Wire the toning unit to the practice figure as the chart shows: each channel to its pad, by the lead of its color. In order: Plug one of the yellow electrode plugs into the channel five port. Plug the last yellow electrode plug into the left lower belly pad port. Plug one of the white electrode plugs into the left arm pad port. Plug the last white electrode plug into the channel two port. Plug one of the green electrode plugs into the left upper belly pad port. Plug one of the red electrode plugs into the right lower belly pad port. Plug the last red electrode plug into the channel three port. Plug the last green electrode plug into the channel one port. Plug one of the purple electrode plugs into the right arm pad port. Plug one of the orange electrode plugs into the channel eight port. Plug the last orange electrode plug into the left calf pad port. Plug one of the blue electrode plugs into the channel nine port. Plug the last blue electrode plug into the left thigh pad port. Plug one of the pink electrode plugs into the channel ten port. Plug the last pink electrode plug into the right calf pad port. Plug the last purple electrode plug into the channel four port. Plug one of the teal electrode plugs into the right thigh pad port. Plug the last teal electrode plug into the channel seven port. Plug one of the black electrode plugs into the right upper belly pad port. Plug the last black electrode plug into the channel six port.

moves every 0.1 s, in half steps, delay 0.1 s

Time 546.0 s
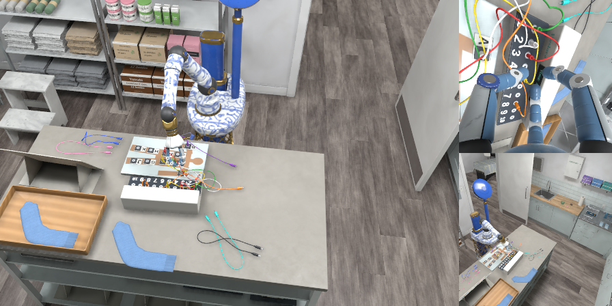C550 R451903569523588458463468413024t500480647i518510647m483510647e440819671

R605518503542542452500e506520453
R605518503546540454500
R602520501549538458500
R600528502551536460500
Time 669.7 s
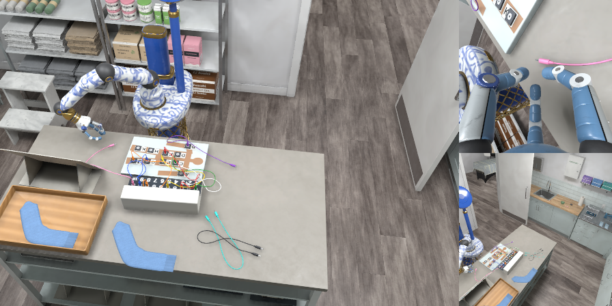C550 R325930638570571498429570499023t500480646i517510646m483510646e345840659

R495508508506502499500
hold
R500500500
R502502500500498500500
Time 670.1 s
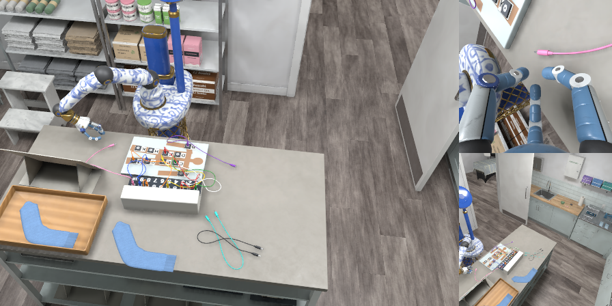C550 R325931639571571499429571502023t500480646i517510646m483510646e345842659

R521510488500476500500
R546520472500448502500
R555532467500434502500
R550538472498434498500
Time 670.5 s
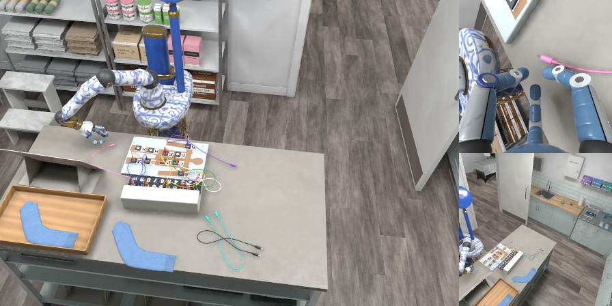C550 R332936635567571522432570479023t500480646i517510646m483510646e350845652

R533540481498456498500
R515540491500482500500
R506532499
R502524500
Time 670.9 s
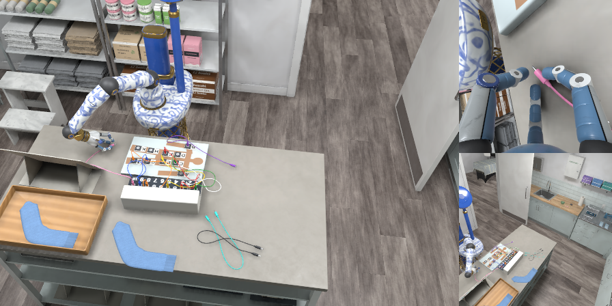C550 R337944633561571535438571465023t500480646i517510646m483510646e352851647

R500512500
R500506500m499503501
Ri501504501e505504494
R502504502500500500500i501505502m499505502
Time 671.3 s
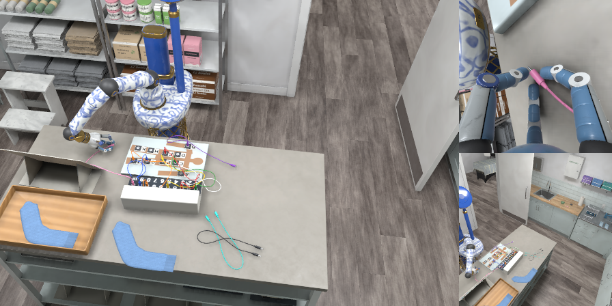C550 R337945633561571535438571465021t500480646i517507645m483506645e352852646

Rm499506502
Rt500501501i500505502m500505502
R500506502t500504500i497501501m504502501
R500510500t500505500i496501501m504501501
R502510500t500505500i496501501m504501501
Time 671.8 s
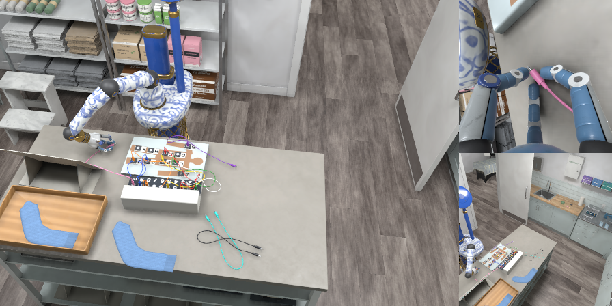C550 R336946633561571535438570465017t500483646i516505646m485505646e352852645

R502510502t500505500i496502501m504502501
Rt500505500i496502501m504502501
R502508502t500506497i492501497m508501497
R502510502t500515491i481495489m519495489
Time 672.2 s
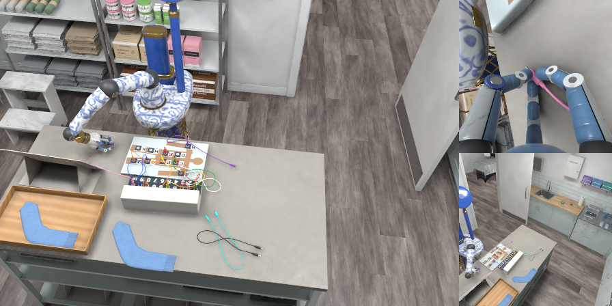C550 R336946633561571535438571465009t500487647i512502646m488501646e352853645

Rt500523485i472489479m528489479
Rt500523485
hold
hold
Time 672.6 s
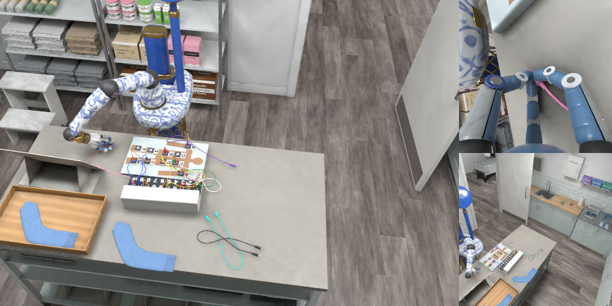C550 R337946633562570535439571465004t500490644i510499643m490499644e352853645

hold
R500500500
R500488500
R500476500
R500472502t500516489m526490480
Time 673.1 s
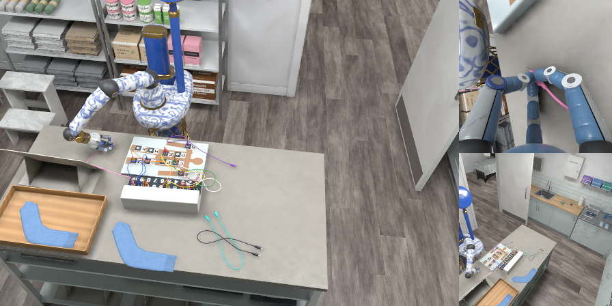C550 R337945633561571535439571465001t500493643i510500644m491500644e353851646

R500482500
R500492500
R500498500
hold
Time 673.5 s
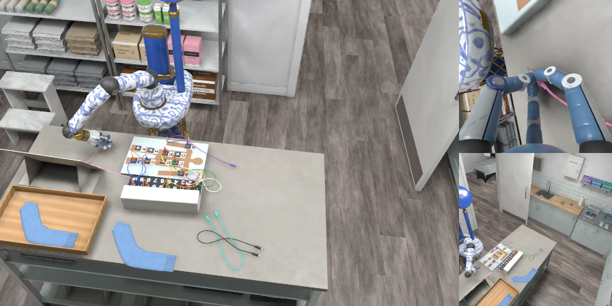C550 R337941633561571535438571465001t500494643i510500644m491501644e353849647

R500498500
R506478499488492495500
R514450499473480488500
R516440499464472483500
R514444499458468481500
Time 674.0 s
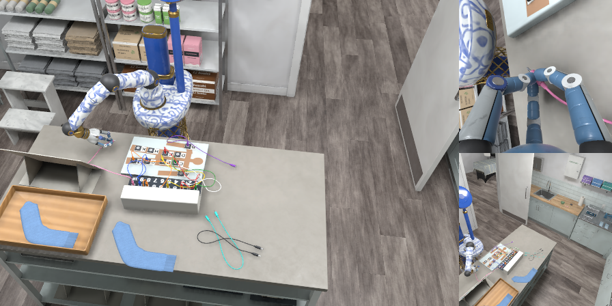C550 R339934633562572531447568450001t500494643i510500644m491501644e354841652

R512450499454466480500
R514454499454466482500
R518458496454466484500
R520462498452464484500
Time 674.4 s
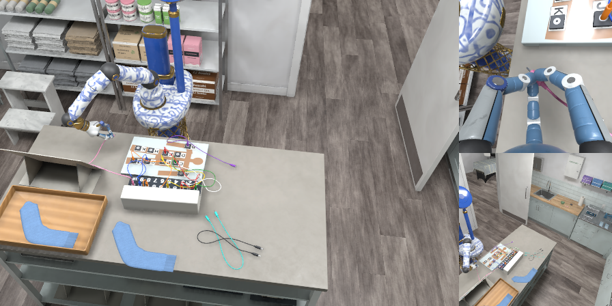C550 R342924632565573523473550418001t500494643i510500644m491501644e354832661

R522466498453464486500
R526468496453466486500
R530472495453466488500
R532478497453466490500
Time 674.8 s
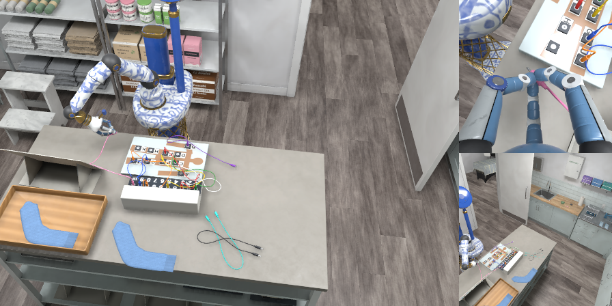C550 R348916631567573514502517402001t500494643i510500644m491501644e356825668

R534482497453466490500
R536486495451466492500
R536490495451466494500
R538494497451466494500
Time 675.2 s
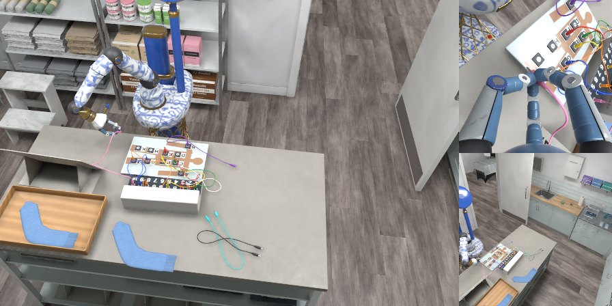C550 R356913630569572506529480406001t500494643i510500644m491501644e358821675

R540498497450466496500
R540502495450466498500
R542508494450466500500
R542514494450468500500
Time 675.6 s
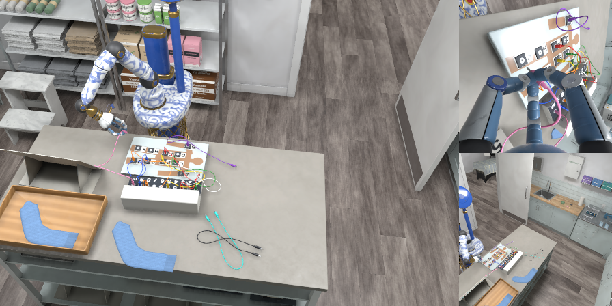C550 R365913629570571497551447432001t500494643i510500644m491501644e361817680

R538524497450468502500
R534534497450468504500
R526548498456472504500e491510489
R518556498464476503500
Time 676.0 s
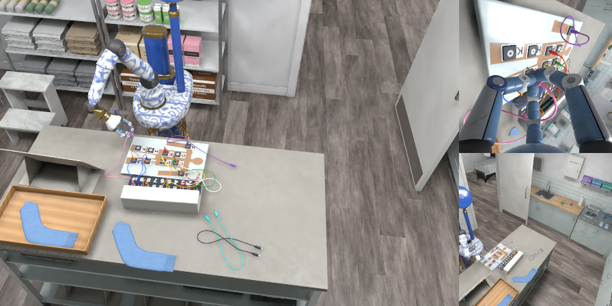C550 R373920628571569488564429471001t500494643i510500644m491501644e360818680

R510554499478486504500
R504544500492496503500
R500526502
hold
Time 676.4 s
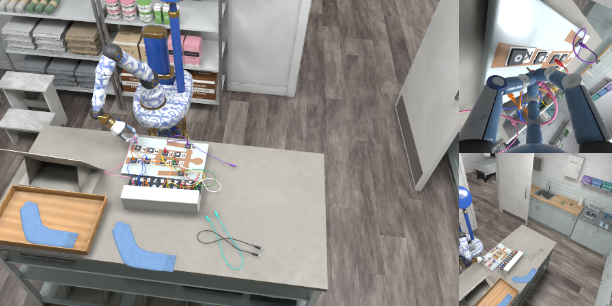C550 R375931627572568486567427486001t500494643i510500644m491501644e355822676

hold
hold
R500500500
R500502500
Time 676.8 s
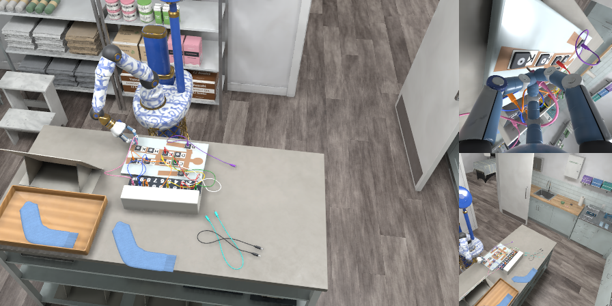C550 R375931627571569486567427486001t500494643i510500644m491501644e355822676

R500506500502502500500
R500508498
R500508498502502500500
R500510500502502500500
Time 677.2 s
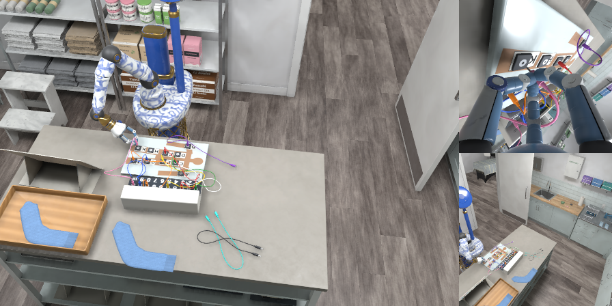C550 R375933627571569486567427484001t500494643i510500644m491501644e355823675

R500508500
R500506500
R500504500
R500502500
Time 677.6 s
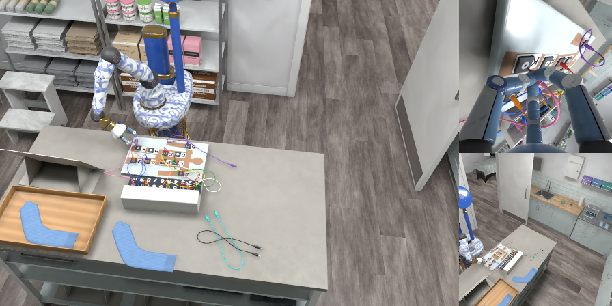C550 R375934627571569486567427484001t500494643i510500644m491501644e354823674

R500502500
hold
hold
R500502500
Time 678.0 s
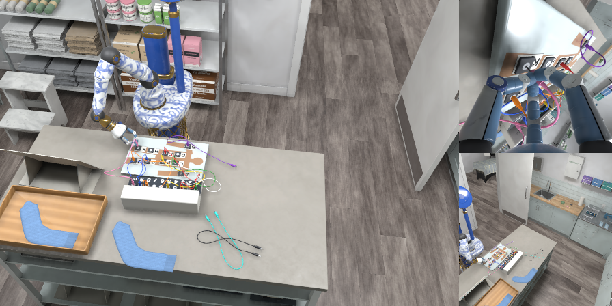C550 R375935627571569485567428484001t500494643i510500644m491501644e354824674

hold
R500502500
hold
hold
R500502500
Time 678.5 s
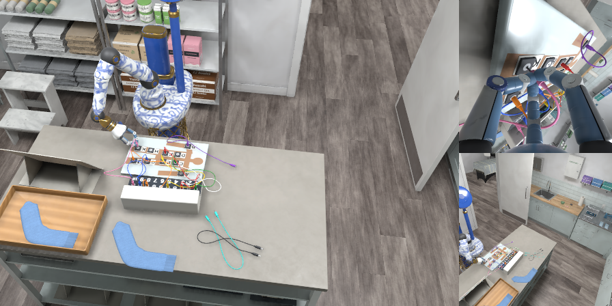C550 R375935627571569485567428484001t500494643i510500644m491501644e353824673

hold
R500502500
hold
hold
